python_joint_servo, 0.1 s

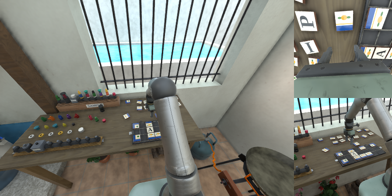R joints -8 41 -8 92 7 48 79, 604 21 52, -1 0 -100, -99 -14 1, 66. Torso joints 500. Camera 17 138 703, 77 -11 -63, -14 -99 0
arm.servo_j([-0.138, 0.717, -0.144, 1.609, 0.127, 0.831, 1.378])
arm.gripper.move(0.066)
torso.move(0.500)

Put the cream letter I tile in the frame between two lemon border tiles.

arm.servo_j([-0.122, 0.851, -0.125, 1.359, 0.115, 0.937, 1.363])
